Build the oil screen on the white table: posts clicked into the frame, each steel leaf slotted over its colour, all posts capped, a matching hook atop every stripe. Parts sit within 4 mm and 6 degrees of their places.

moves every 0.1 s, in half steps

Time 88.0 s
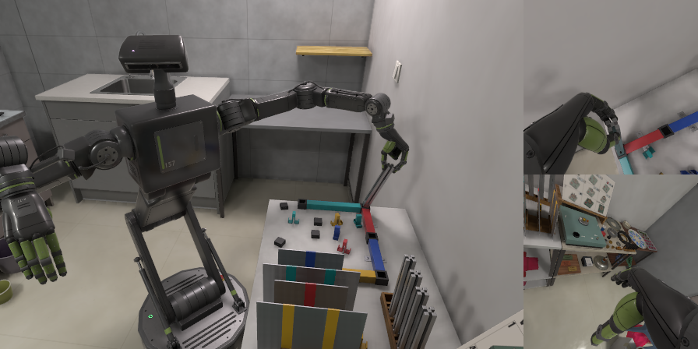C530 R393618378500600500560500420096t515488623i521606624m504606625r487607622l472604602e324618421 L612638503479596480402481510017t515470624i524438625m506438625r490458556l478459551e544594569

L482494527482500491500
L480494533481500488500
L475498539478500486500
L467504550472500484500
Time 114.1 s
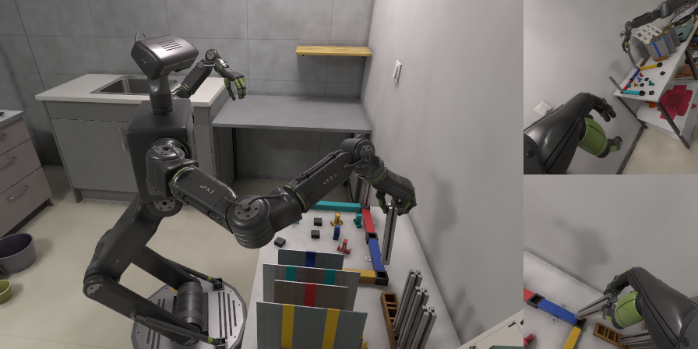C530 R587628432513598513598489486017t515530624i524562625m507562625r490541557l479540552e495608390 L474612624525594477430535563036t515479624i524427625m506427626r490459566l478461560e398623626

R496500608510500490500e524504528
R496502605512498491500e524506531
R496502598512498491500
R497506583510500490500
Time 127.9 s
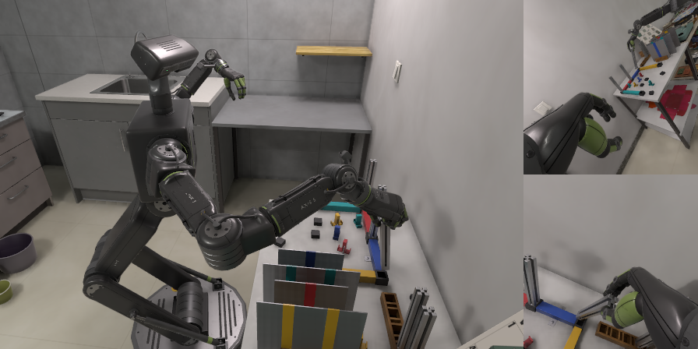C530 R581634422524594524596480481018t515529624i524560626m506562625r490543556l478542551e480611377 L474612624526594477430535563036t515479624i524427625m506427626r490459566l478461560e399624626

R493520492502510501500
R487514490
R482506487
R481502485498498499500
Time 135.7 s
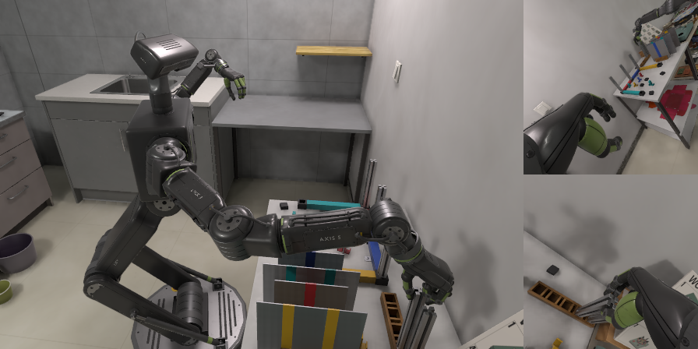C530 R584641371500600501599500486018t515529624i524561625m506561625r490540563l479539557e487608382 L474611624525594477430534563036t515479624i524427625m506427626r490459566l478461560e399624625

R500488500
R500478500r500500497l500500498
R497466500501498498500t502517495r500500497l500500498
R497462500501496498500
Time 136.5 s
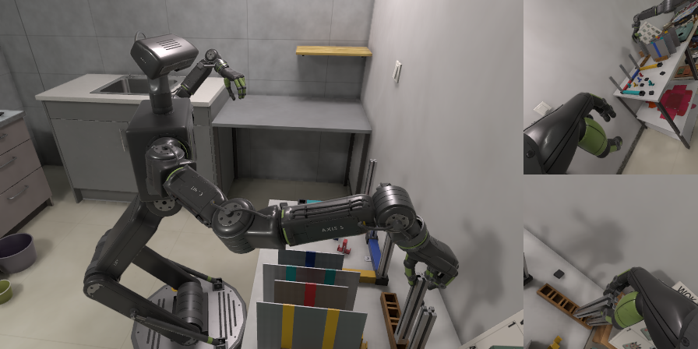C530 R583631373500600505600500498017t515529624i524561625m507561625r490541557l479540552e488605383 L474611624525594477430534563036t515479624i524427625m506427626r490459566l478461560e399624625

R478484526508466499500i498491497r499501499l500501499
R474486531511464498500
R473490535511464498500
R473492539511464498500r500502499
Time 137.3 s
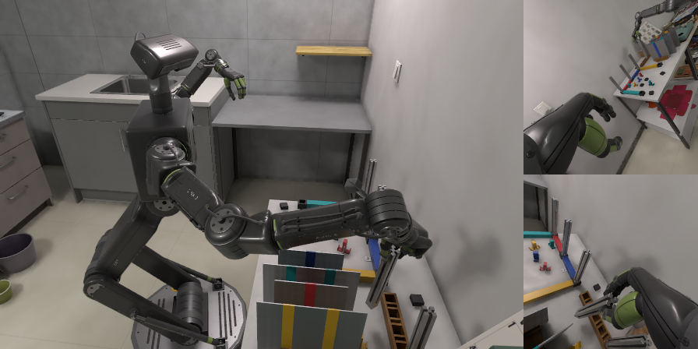C530 R572628390497598518587494549017t515529624i524561625m506561625r490543556l478541551e485607381 L474611624525594477430534563036t515479624i524427625m506427626r490459566l478461560e399624625

R464498571511462498500
R456498577511462498500
R445496579510462500500
R438496576510462500500e476508485
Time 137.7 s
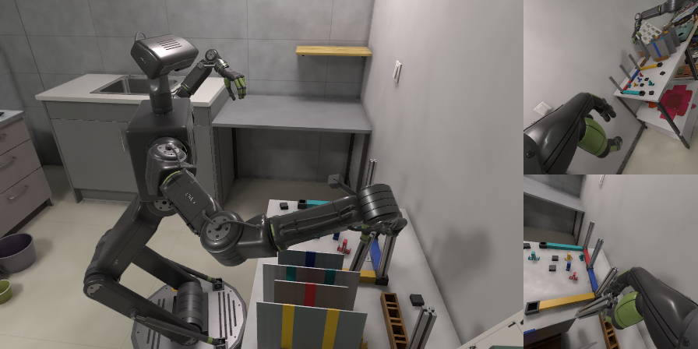C530 R563628406492597523570489571017t515529624i524561625m506561625r490543556l478541551e482610379 L474611624525594477430534563036t515479624i524427625m506427626r490459566l478461560e399624625

R434498568509462502500e474504485
R432500559509464502500
R438500548509464502500
R443502542509462502500
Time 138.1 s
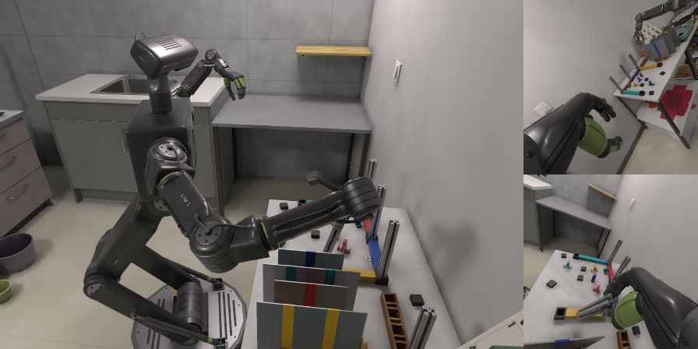C530 R549628419485596525548485587017t515529624i524561625m506561625r490543556l478541551e478611376 L474611624526594477430535563036t515479624i524427625m506427626r490459566l478461560e399624625

R448502536507462500500
R453506532507466500500
R462510527507470500500
R470510520506474502500
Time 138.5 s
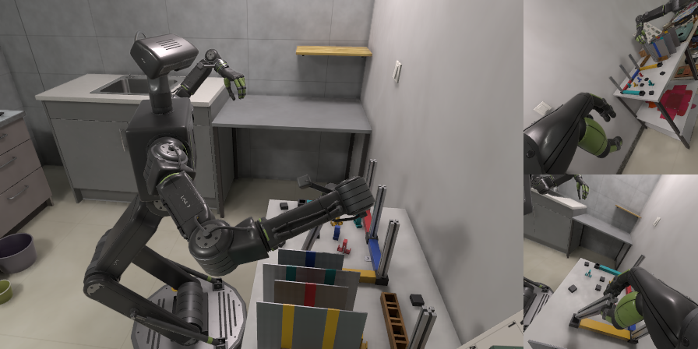C530 R538630426479595525524480595017t515529624i524561625m506561625r490543556l478541551e477613376 L474611624526594477430535563036t515479624i524427625m506427626r490459566l478461560e399624625

R482508511504482501500
R491506506502490501500
R496502502502496501500
hold
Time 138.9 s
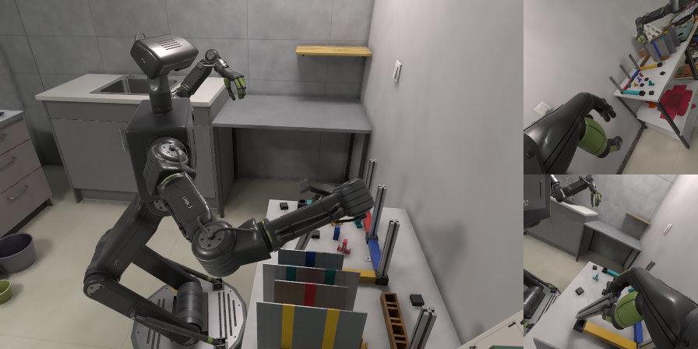C530 R536632428476594525515478596017t515529624i524561625m506561625r490543556l478541551e478614377 L474611624526594477430535563036t515479624i524427625m506427626r490459566l478461560e399624625

hold
hold
R504508498
R508518496
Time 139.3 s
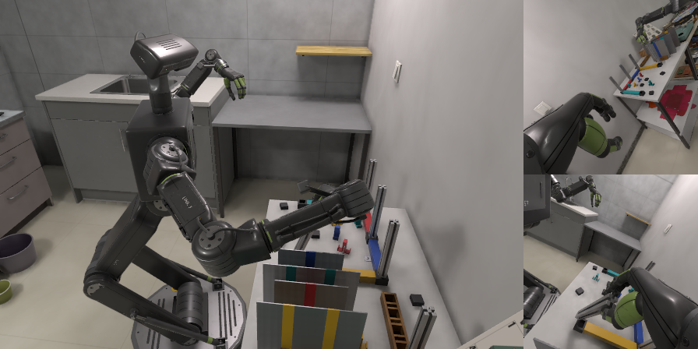C530 R536632428476594525515478596017t515529624i524561625m506561625r490543556l478541551e478615377 L474611624526594477430535563036t515479624i524427625m506427626r490459566l478461560e399624625

R508524496
R509522494500502500500
R510514490
R512506484
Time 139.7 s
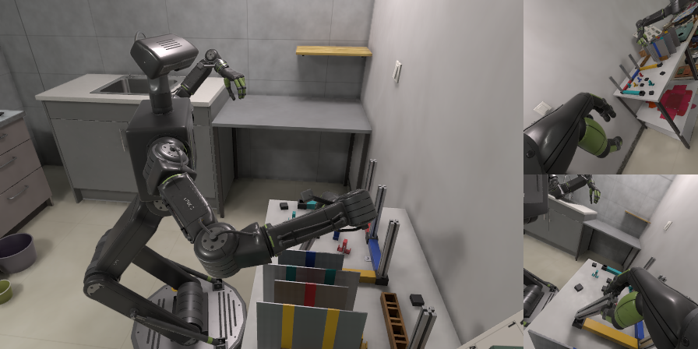C530 R538637427476594525516478596017t515529624i524561625m506561625r490543556l478541551e479616378 L474611624526594477430535563036t515479624i524427625m506427626r490459566l478461560e399624625

R513502482
R511500486498498499500
R497496500495498494500
R482494517488500489500t503517495i498490497
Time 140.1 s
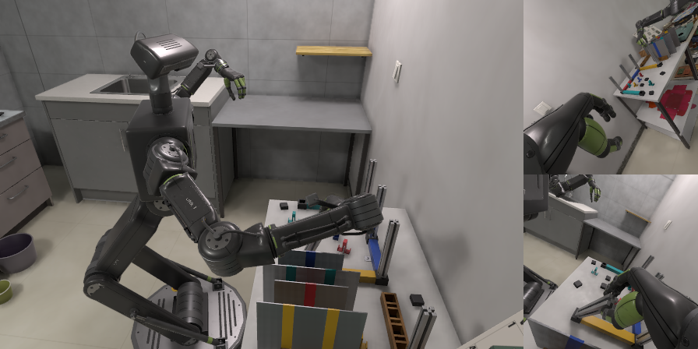C530 R540638425478595524515479597017t515529624i524561625m506561625r490543556l478541551e480616378 L474611624525594477430534563036t515479624i524427625m506427626r490459566l478461560e399624625

R476492525484502485500
R475492526485500484500
R475496526486500485500
R477502527485500486500
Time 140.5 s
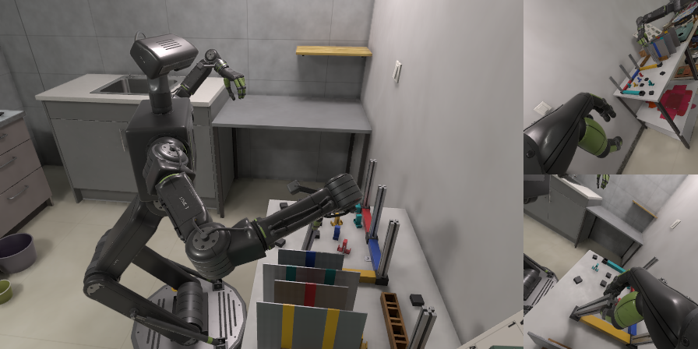C530 R536637430488599513514489598017t516528624i524561625m506561625r490543556l478541551e475614375 L474611624526594477430535563036t515479624i524427625m506427626r490459566l478461560e399624625

R475502529485500486500
R477502527487500488500
R485500516492500491500
hold
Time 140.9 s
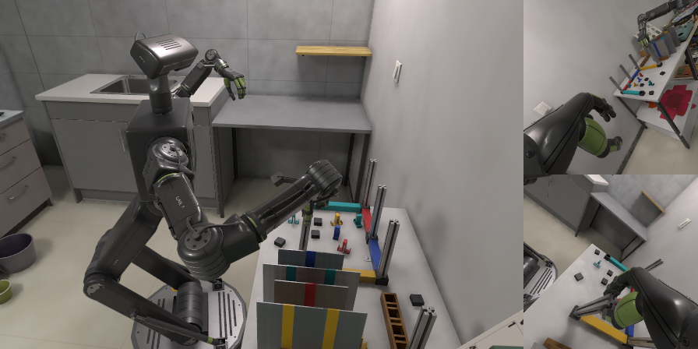C530 R532638435497600503513497599017t516528624i524561625m506561625r490543556l478541551e472613373 L474611624526594477430535563036t515479624i524427625m506427626r490459566l478461560e399624625

R498498499
hold
R499500502t502520494i498489497m499492497
R492506511494498495500t502522493i498488496m499491497
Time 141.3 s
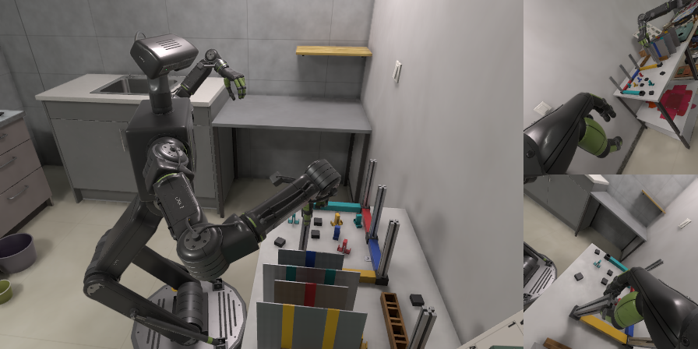C530 R531639435498600503513498599017t516528624i523561626m506560625r490543556l478541551e472613373 L474611624526594477430535563036t515479624i524427625m506427626r490459566l478461560e399624625

R484516521489494492500t502523492m500491496
R486524515490496493500m500491496
R494526505e491498496
R498530499e491500496
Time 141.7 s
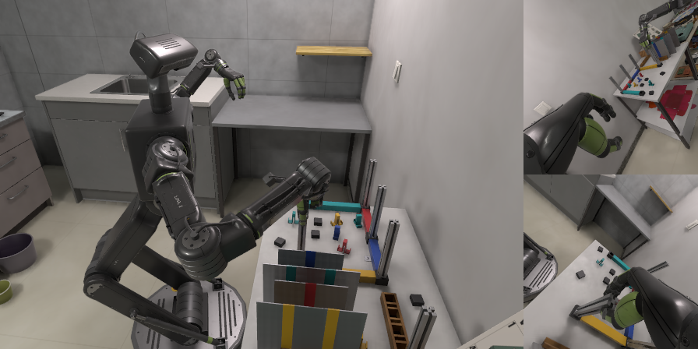C530 R529642438503600498511502599017t516529624i523560625m507560625r490543556l478541551e471612373 L474611624526594477430535563036t515479624i524427625m506427626r490459566l478461560e399623625

R501538496e492504497
R500538493t501522493m499491496e494506498
Re496506499
R502536494
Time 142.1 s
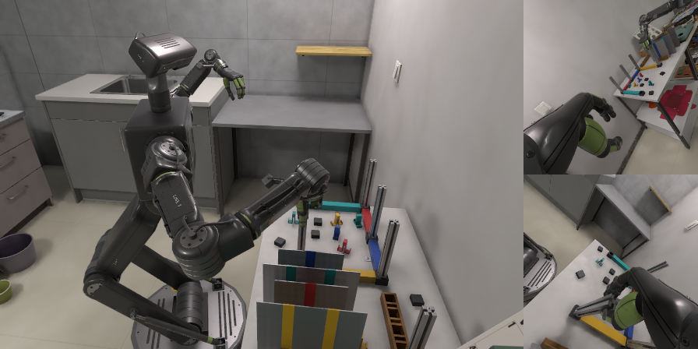C530 R529642438503600498511502599016t515528624i523560625m506559624r490543556l478541551e471612372 L473611624526594477430535563036t515479624i524427625m506427626r490459566l478461560e398623625

hold
hold
R502538494499498504500
R502540494
R502542494
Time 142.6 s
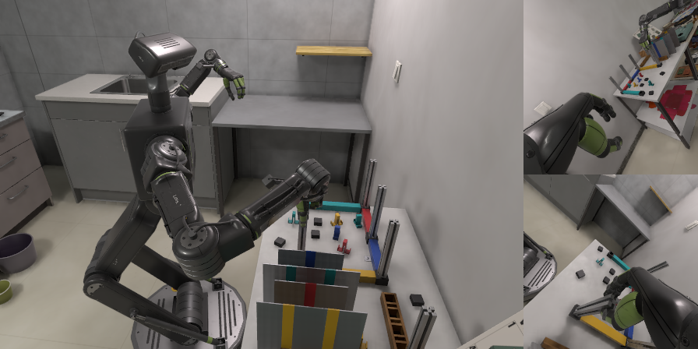C530 R529642438503600498511502599016t515528624i523559625m506559624r490543556l478541551e471613373 L473612624526594477430535563036t515479624i524427625m506427626r490459566l478461560e398623625

R502538494
R501524496
R501508496
R500498497
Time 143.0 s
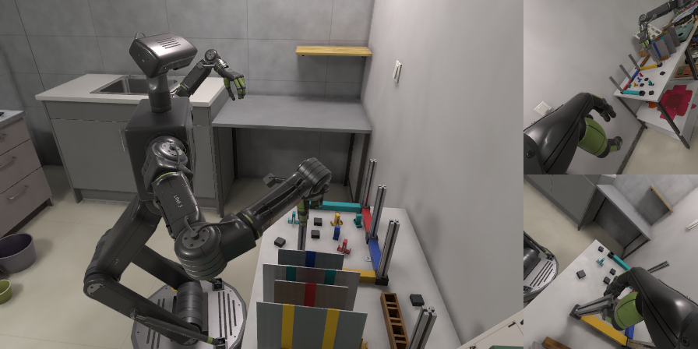C530 R529642438502600497511503599017t516528624i523560625m506559624r490543556l478541551e471613373 L474612624526594477430535563036t515479624i524427625m506427626r490459566l478461560e398623625

R500494497
R500494497
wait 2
R500498500t500511497i499494498m500495498
Rt500500499i500499500m500499500
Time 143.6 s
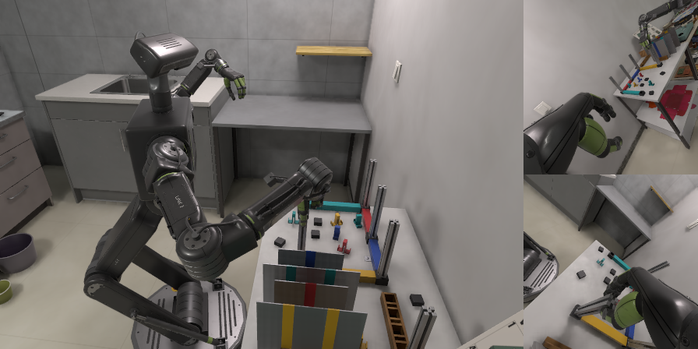C530 R529642438501600497511502599018t516528624i523560625m506560625r490543556l478541551e472612373 L474611624526594477430535563036t515479624i524427625m506427626r490459566l478461560e398623625

Rt500498500i500502500m500502500
R500494497t500496500i500505500m500504500
R500478497t500491500i500513500m500513500r500499502l500499501
R500460497t499491500i500513500m500512500r500497503l501497503
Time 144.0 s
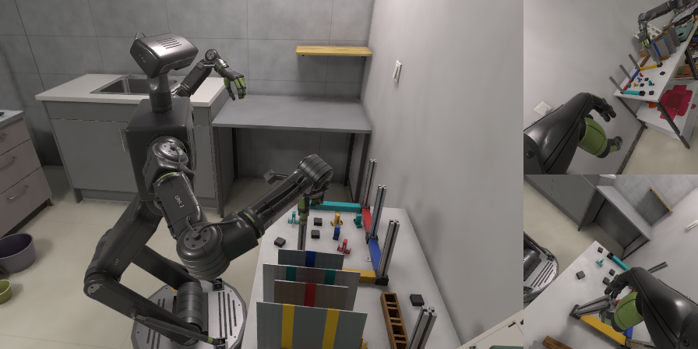C530 R529638438502600497511503599032t516521624i523569626m506568625r490542557l478541552e472612373 L474611624526594477430535563036t515479624i524427625m506427626r490459566l478461560e398623625

R501454498500504500500t499496500i500508500r500498506l501498506
R505458494498510499500m500503500r500499504l501499504
R517466475495518496500t500502500r500500503
R527474458492526494500r500500502l500500502
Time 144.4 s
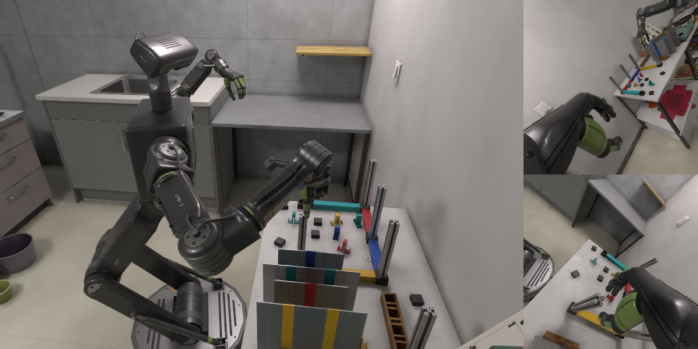C530 R532630434503600495520505598040t515519624i523574626m506574625r490541562l479539556e473610373 L474612624526594477430535563036t515479624i524427625m506427626r490459566l478461560e398623625

R535484444492534491500r500500502
R540492437492536491500r500500502
R541496436490536493500r500500502l500500502
R544498435490536493500r500500502
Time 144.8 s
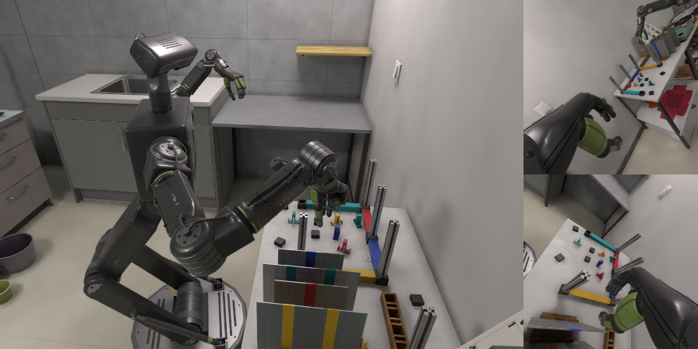C530 R541629421506599487546509588039t515520624i523574626m506574625r490541564l478539559e470608372 L474611624526594477430535563036t515479624i524427625m506427626r490459566l478461560e398623625

R544500435490536490500r500500502
R544502435490538490500
R542502434490538493500
R542502434490536493500
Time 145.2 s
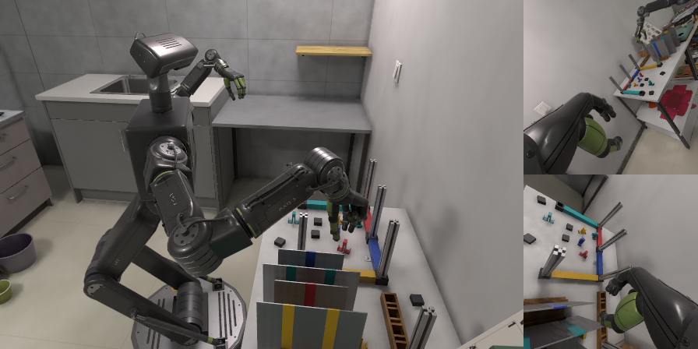C530 R550629407507597479569511572039t515520624i523574626m506574625r490540566l478539559e469608371 L474611624526594477430535563036t515479624i524427625m506427626r490459566l478461560e398623625

R544502435489536492500
R544502435490536490500e510496503
R545500434490536490500e508498503
R545500434490536490500e515498506
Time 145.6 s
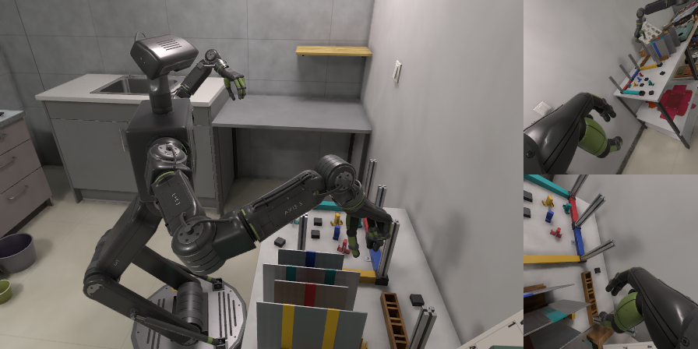C530 R560629392506595470586510550039t515520624i523574626m506574625r490540566l478539559e471608372 L474611624526594477430535563036t515479624i524427625m506427626r490459566l478461560e399624625

R546502437489538492500
R545502434489538492500
R545502434490536493500
R545502434492536491500
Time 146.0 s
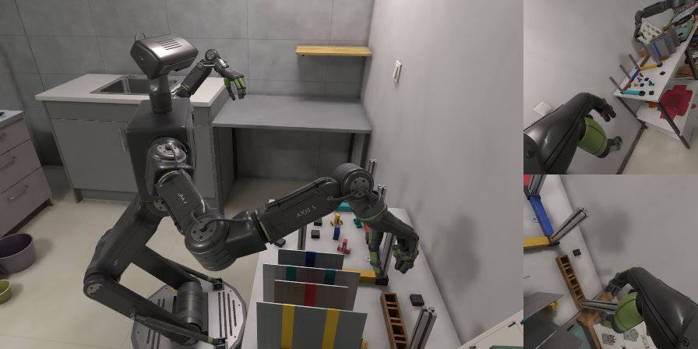C530 R570630378502593463597508523039t515520624i523574626m506574625r490540566l478539559e476608375 L474611624526594477430535563036t515479624i524427625m506427626r490459566l478461560e399624625

R546502437490536490500
R546504437489536492500
R543508440490534493500
R538512446490530493500
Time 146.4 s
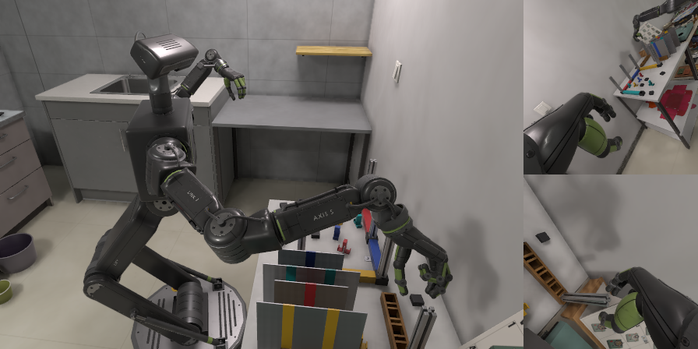C530 R579632364496590457600503497039t515520624i523574626m506574625r490540566l478539559e484609380 L474611624526594477430535563036t515479624i524427625m506427626r490459566l478461560e399624625

R527514461492524494500
R515514476494518495500
R507510490
hold
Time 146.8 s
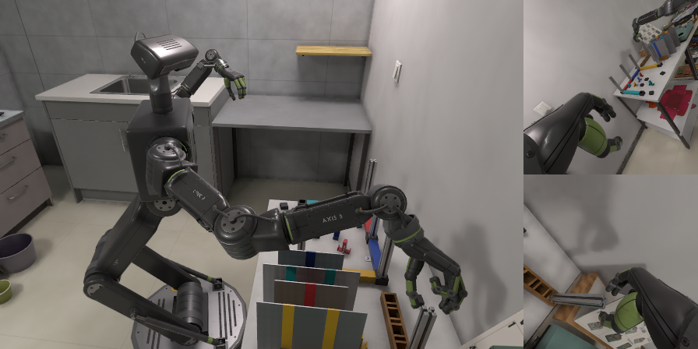C530 R582634359493589455599500486039t515520624i523574626m506574625r490540566l478539559e489610384 L474611624525594477430535563036t515479624i524427625m506427626r490459566l478461560e399624625

R498498499
hold
R498502499t500504500i500494500m500496500
R498518499
R497534500t500504500i500494500m500495500
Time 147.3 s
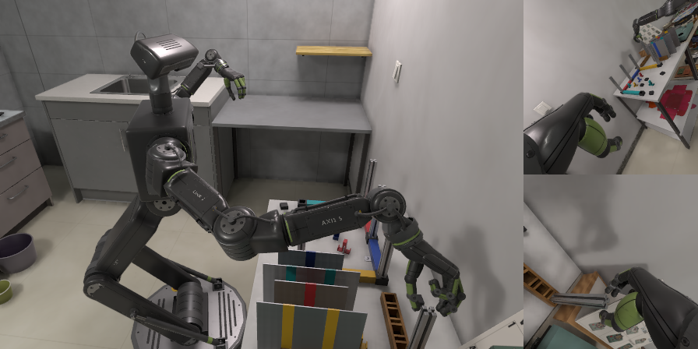C530 R582637359494589455599500486032t515523624i523569626m506570625r490540566l478539559e488610384 L474611624526594477430535563036t515479624i524427625m506427626r490459566l478461560e399624625

R497534500498498499500t500504500i500494500m500495500
R498526499i500494500
R498512499t500503500i500494500m500495500
Rt500503500i500494499m500495500
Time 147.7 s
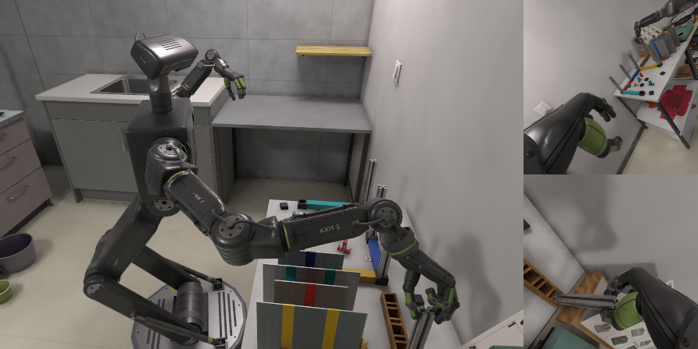C530 R582642359494589454599499487023t515526624i524562626m506565625r490540566l478539559e487613383 L474611624526594477430535563036t515479624i524427625m506427626r490459566l478461560e399624625

Rt500504500i500494499
Rt500499500i500499500m500495500
Rm500495500
Rt500504499i500498499m500499499
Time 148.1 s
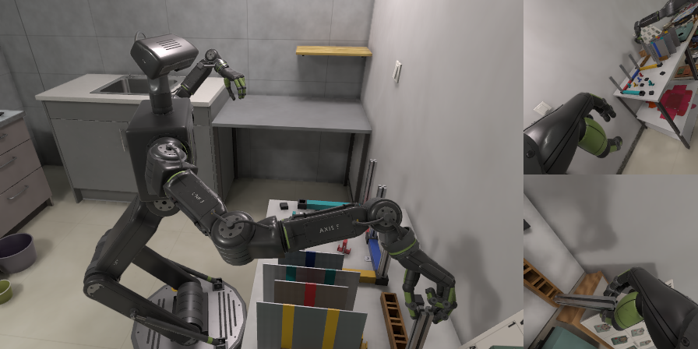C530 R582642359494589454599499487021t515524624i524561626m506560626r490540566l478539559e487613383 L474611624526594477430535563036t515479624i524427625m506427626r490459566l478461560e399624625

Rt501513497i499495498m500498498r500500499l501500499
Rt501519495i499492497m500496497r500500497l501500497
Rt501519495i498491497m500493497
Rr500500497
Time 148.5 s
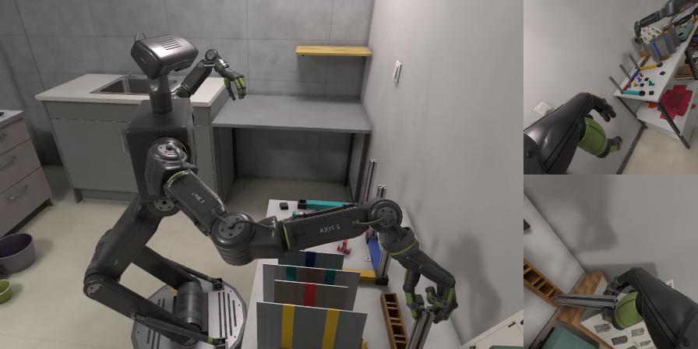C530 R582642359494589454599499487018t515528624i524561625m507561625r490540563l479539557e487613383 L474611624525594477430534563036t515479624i524427625m506427626r490459566l478461560e399624625

R498490499t501511497i499493498m499495498r500500497l501501497
R498480499
R499466502r500500497
R498458506500498500500r500500497l500500498
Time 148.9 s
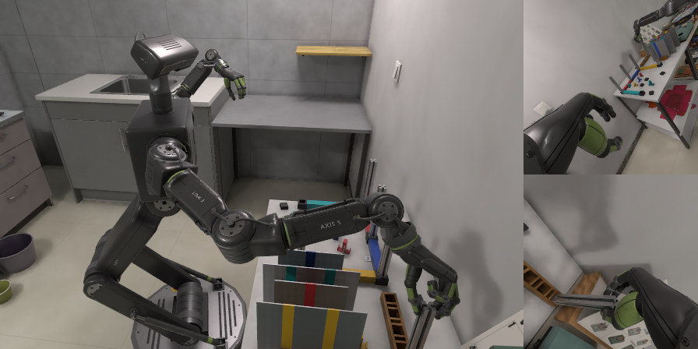C530 R582637359495589454599499487018t515528624i524561625m506561625r490540560l479540554e488611383 L474611624525594477430534563036t515479624i524427625m506427626r490459566l478461560e399624625

R494456518503494500500t501513497i498492498l500500498
R489464534503490500500t501514496i498491497m500494498r500501497
R485470556504484501500t501516496i498490497l500501499e482488487
R481478578507478500500t501517495m500493497l500501499e479494484
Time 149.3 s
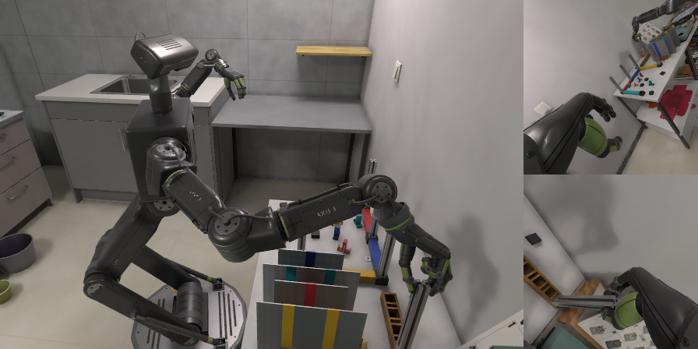C530 R580630369499590456600500497018t515528624i523561626m506561625r491541557l479540552e486609382 L474611624525594477430534563036t515479624i524427625m506427626r490459566l478461560e399624625

R477484590507474500500r499501499
R474490601507470500500l500501499
R473492605507470500500
R473496605509470502500r500502499
